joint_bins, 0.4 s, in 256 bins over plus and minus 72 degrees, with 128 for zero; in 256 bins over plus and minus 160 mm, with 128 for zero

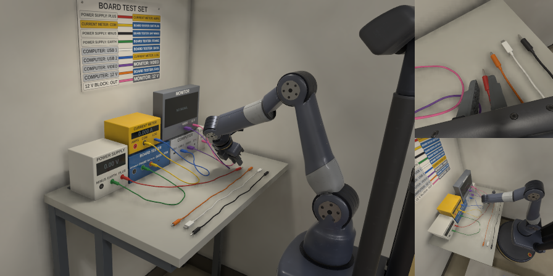R joints 3 32 86 -43 75 116, 479 -171 43, -15 -65 -74, -98 22 0, 18. Torso joints 275. Base. Camera -85 1008 569, 49 -81 -32, -85 -53 6

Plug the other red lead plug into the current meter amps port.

130 131 131 127 121 130 42 128 128 128 128
